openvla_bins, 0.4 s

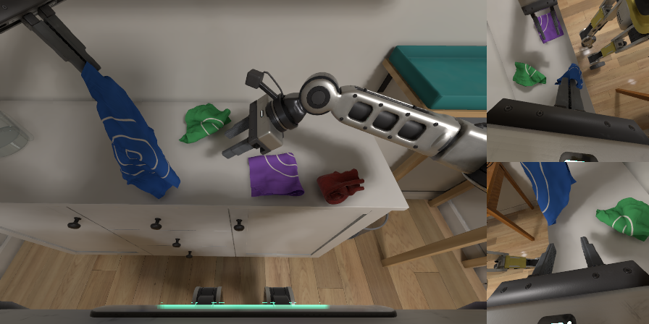R -30 -43 453, -76 35 54, 4 -81 59, 49. L -236 -145 303, 43 63 65, -52 76 -39, 2. Base. Head 0 54. Camera 1286, 0 -58 -81

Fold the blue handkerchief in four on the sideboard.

123 127 129 128 122 120 113 126 130 126 145 151 165 1 128 128 128 128 128
